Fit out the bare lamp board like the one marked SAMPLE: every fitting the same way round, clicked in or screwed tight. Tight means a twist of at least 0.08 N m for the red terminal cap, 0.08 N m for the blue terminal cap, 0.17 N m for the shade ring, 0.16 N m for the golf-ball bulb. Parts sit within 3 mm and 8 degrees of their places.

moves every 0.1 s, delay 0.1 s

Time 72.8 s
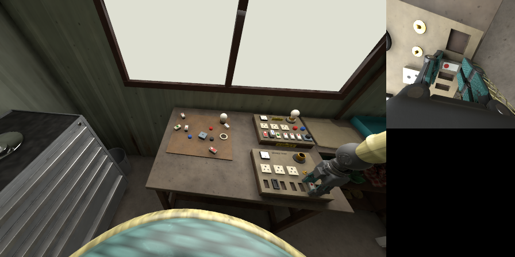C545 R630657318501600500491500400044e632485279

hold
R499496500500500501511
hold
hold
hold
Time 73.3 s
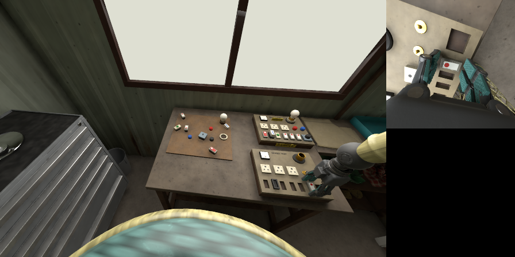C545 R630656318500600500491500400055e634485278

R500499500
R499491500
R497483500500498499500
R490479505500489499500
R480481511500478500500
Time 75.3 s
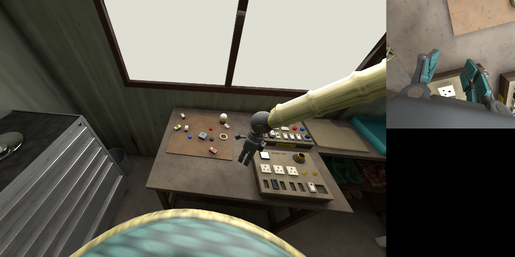C545 R564652354501600500554500584059e629505308

R455504524501449501500e483521530
R455504523500449501500e482522529
R456504523500450501500e481523528
R459504522500453501500
R464504519501459500500
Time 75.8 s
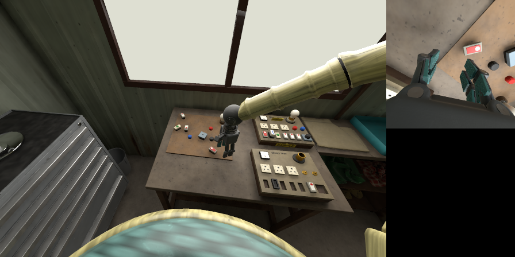C545 R539654367500600500461500592059e618517324

R476508513501473500500
R488511507501486501500
R496508502500494501500
hold
hold
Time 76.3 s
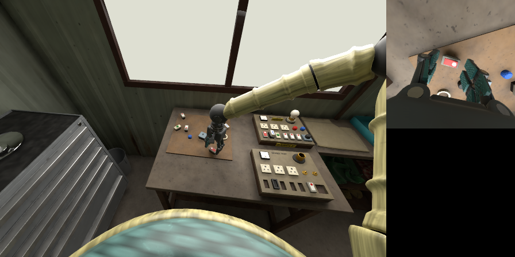C545 R528658373500600500424500565059e612525332

hold
R500504499
R499508498
R499510498
R499510499
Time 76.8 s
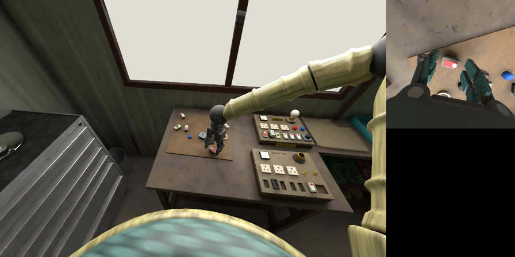C545 R528659373500600500424500565059e612526333

hold
R500502500
hold
R500500499500499500473
hold
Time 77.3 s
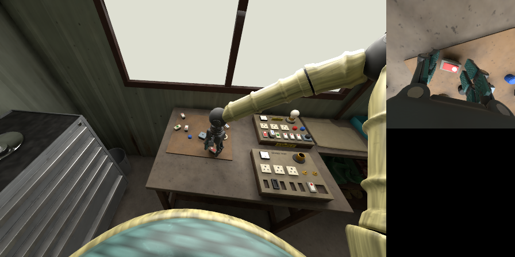C545 R528662373500600500424500565058e611527334

R500500500
hold
hold
hold
R501492499500501500500
R503485497500502500500
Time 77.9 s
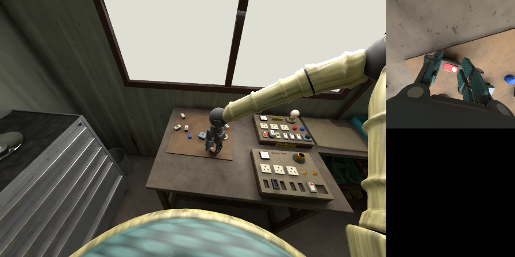C545 R528662372499600500424500565044e611527334

R512485488500507500500
R524489477500512500500
R535490468500517500500
R542490462500521500500
R544490459499522500500e533479462
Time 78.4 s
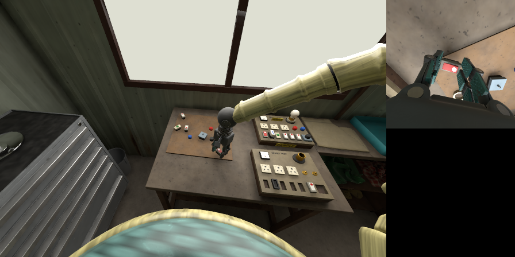C545 R540655361499600501440499580044e625517320

R544489458499523499500e533481459
R544489459499523499500e535485455
R545490460499522499500
R545490459499522499500
R544491459499522499500
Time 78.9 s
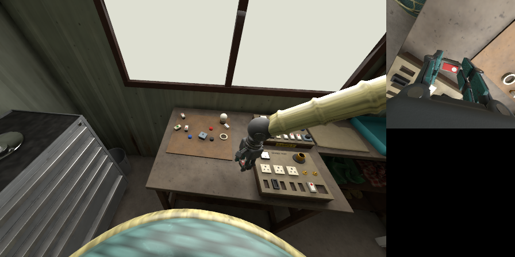C545 R562650341499600501474499597044e641511300

R540494463499521499500
R534498469499518499500
R521506481499511499500
R510513492499505499500
R503510498
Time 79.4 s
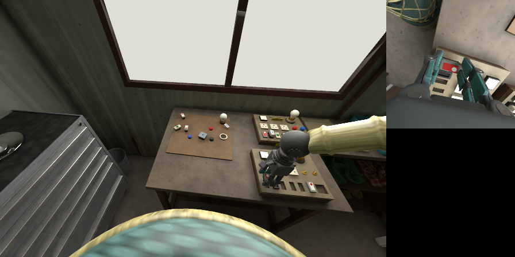C545 R581648324499600501508499600044e657511276

hold
hold
hold
hold
hold
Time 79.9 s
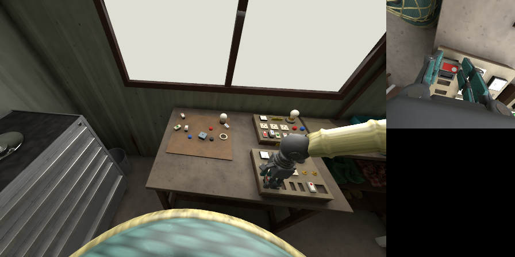C545 R582651323500600500509500600044e658512276

R499500501
hold
hold
hold
hold
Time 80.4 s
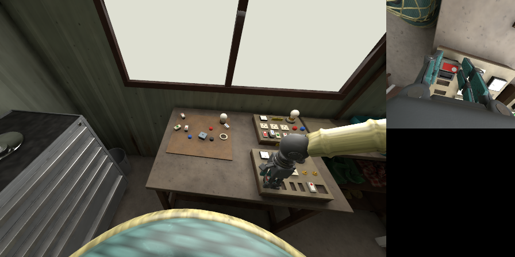C545 R582651323500600500509500600044e657512277

R501501500
R502502500500501500500
R501502500
R500503500
R499505500
R499508500
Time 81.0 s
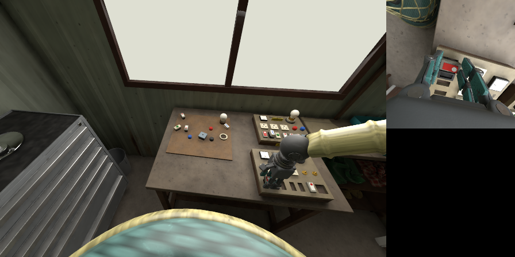C545 R582652323500600500510500599044e658513277

R500512500
R500515500
R500514500
R499516500
R499517500500500500500
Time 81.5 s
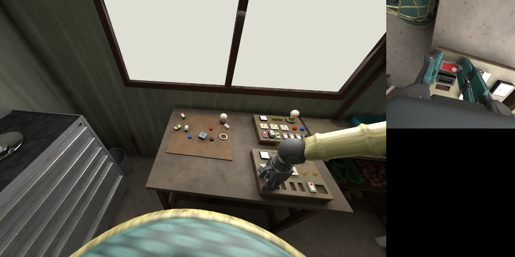C545 R583657324500600500510499599044e657515282

R500515500
R500504500
R500496500
R500495501
R500495501
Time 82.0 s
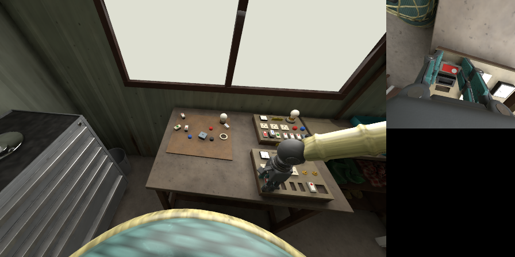C545 R582657323500600500510500599044e657515281

hold
R500495500
R500495500500500500511
hold
hold
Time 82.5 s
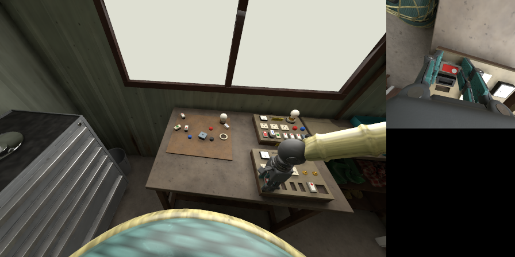C545 R582657323500600500510500599044e657515280

R499499500
R499499501
R499492501500501500500
R496485503500503500500
R487486511500511500500
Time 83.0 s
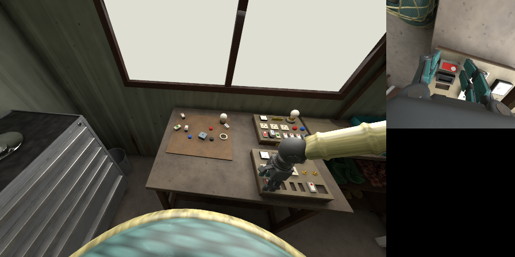C545 R582654323500600500511500599055e657514279

R478493522500521500500
R467499534500531500500
R460502542500538500500
R456503544500541501500
R455502544500541501504
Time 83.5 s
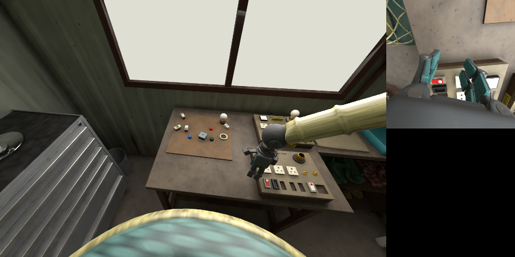C545 R566651339501600500560500580055e638509302

R456502544501541501500
R456503545501542501500
R456503544501542501500
R456502544500542501500
R457502544500541501500
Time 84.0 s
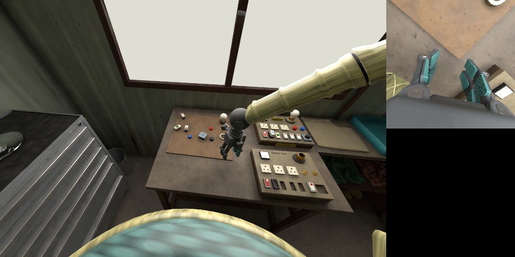C545 R545653361501600500598499521059e617509320

R457502545501541500500
R457503545501542500500
R457503545501542500500
R457502544501542501500
R458502544501542501500
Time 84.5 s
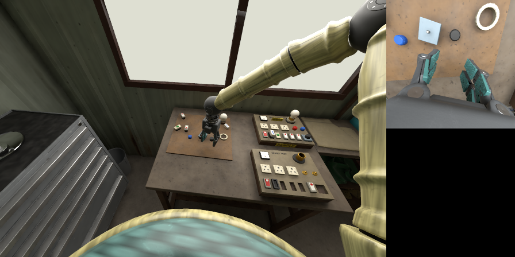C545 R521654385501600499583499444059e589512335

R458502544501541500500
R457502545501541500500
R458502544501540500500
R463503539501537501500
R474504529501527501500e477521510
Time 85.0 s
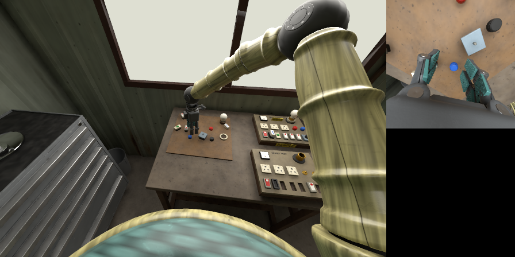C545 R497656409501600499519499402059e560520344

R486505517501516500500e490517508
R496503509501507500500
R499500503
hold
hold
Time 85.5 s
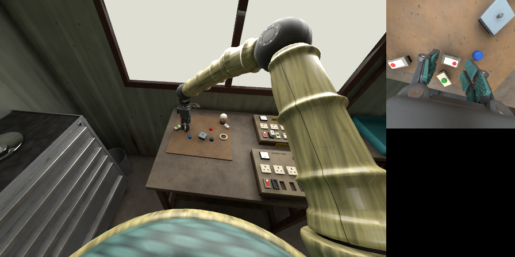C545 R489658418500600499491499400059e553527348

hold
hold
hold
R501500499
hold
hold
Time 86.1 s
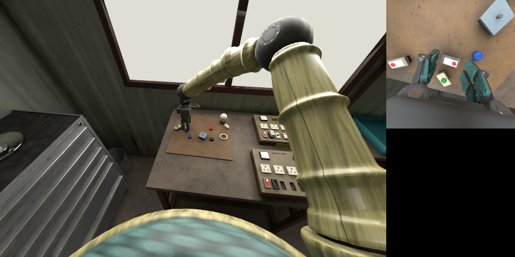C545 R489658418500600500491500400059e553526347

hold
R501504500
R502508501500501500500
R502511501
R501511500
hold
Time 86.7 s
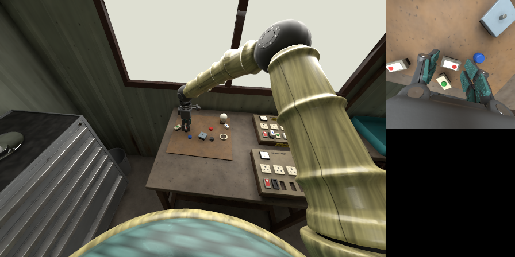C545 R490661418500600500490500400059e553529349

hold
R500499500500500500473
R500500500
R500501500
hold
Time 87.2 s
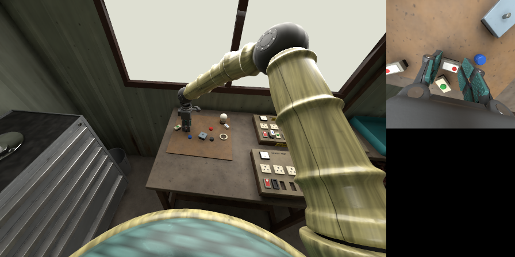C545 R490662418500600499490499400044e553530349

hold
hold
R500492499
R502483498500499500500
R509471493500494500500
R518467486500488500500
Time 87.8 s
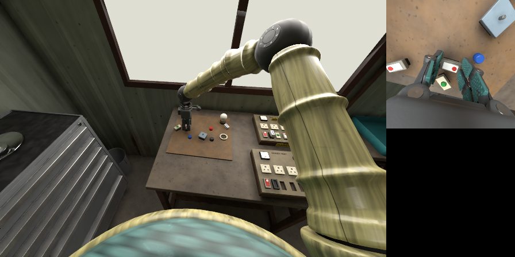C545 R490659418500600500491500400044e554527348

R531475477500479500500
R542489468500471500500
R548497465500467500500
R549498464499466499500
R549498463499467499500e552490481
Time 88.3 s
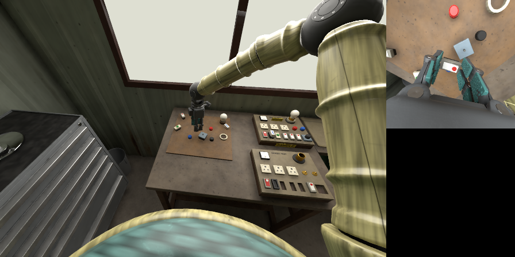C545 R508649404500600501534501406044e576515340

R549498463499467499500
R549499462499466499500
R549499463500466499500
R550499463500467499500
R549499463499467499500
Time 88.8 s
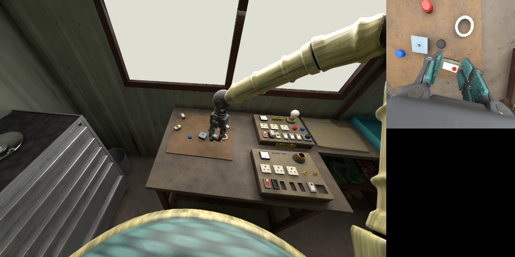C545 R538648382500600501587500450044e612510324

R549498463499466499500
R550499463499466499500
R550499463499467499500
R549498463499467499500
R549499463500467499500
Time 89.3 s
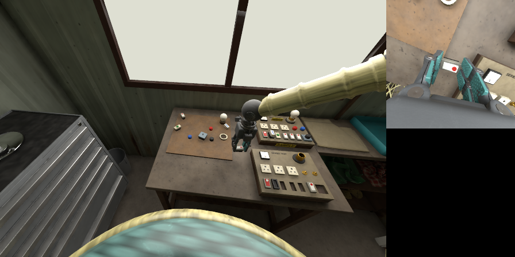C545 R562647364500600501600500506044e636512308

R549499463500466499500
R550499463499466499500
R550498463499467499500
R550498463499467499500
R549499463499467498500
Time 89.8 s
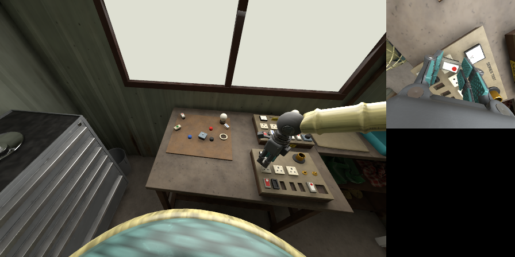C545 R589646343499600501576500565044e662520276

R546499466499470498500
R542499469499472499500
R536500473499476499500
R528502478499482498500
R524502483499485498500
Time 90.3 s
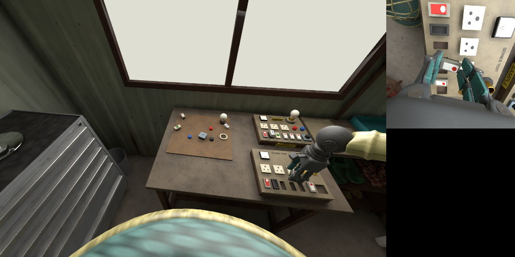C545 R612645326499600501531499595044e679537239

R521504485499486499500
R515510489500491499500
R508514494500495499500
R503510499499498499500
R500503500
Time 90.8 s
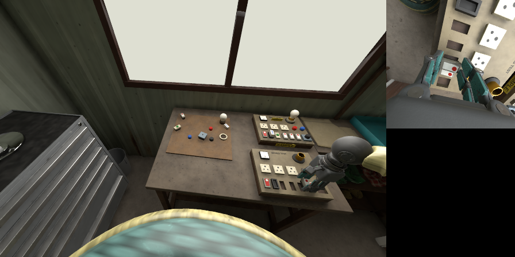C545 R621650319500600501509499600044e683551225

hold
hold
hold
hold
hold
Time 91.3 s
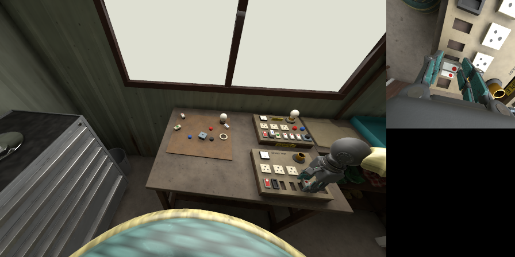C545 R621651319500600500509500600044e683551225

R498500500
hold
hold
hold
R500499500
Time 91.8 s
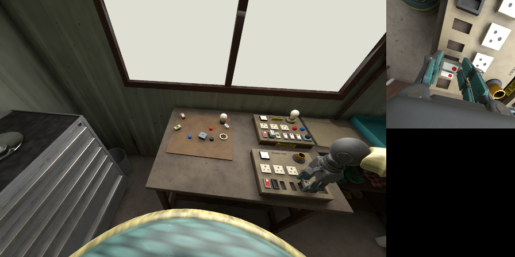C545 R621651319500600500509500600044e683550225

R499500501
R496501502
R496502502
R498503501
R500504499
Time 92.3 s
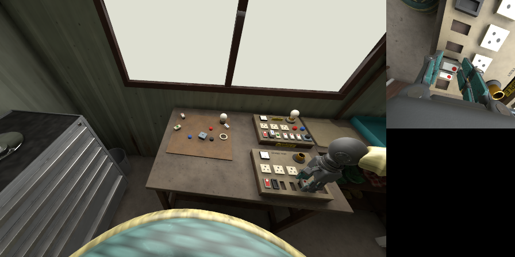C545 R620651320500600500509500600044e683549227

R501506499
R500509500
R499513501
R499515500
R500515500
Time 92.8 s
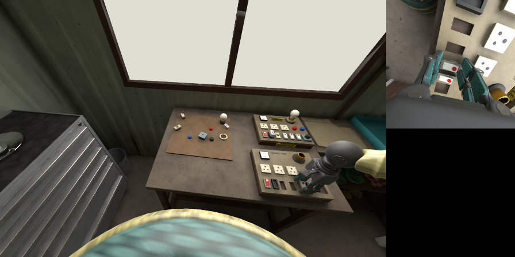C545 R620656320500600500509500600044e683549229

R500517500
R500517500
R500512500
R500502500e501507496
R500497500e501507494
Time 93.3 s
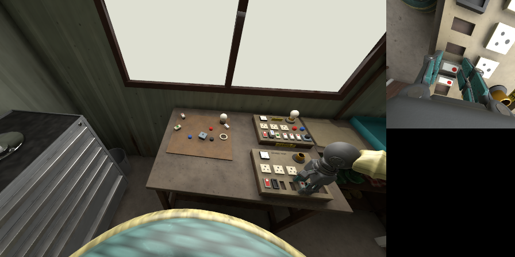C545 R621657320501600500509500600044e683549231

hold
hold
R499496501500500501511
hold
hold
